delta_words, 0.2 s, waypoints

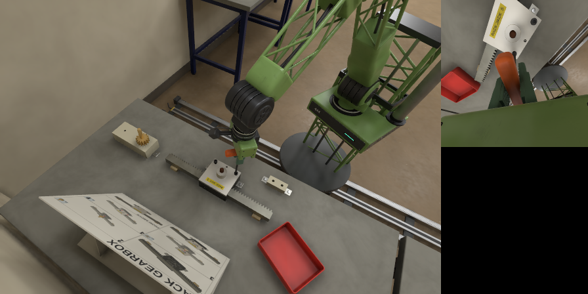R 83 626 408, -1 100 0, -22 0 98, 17. Base. Camera 763, 3 81 59, 100 -4 0

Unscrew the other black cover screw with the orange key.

R near 1 cw 20 close 17 B500500500
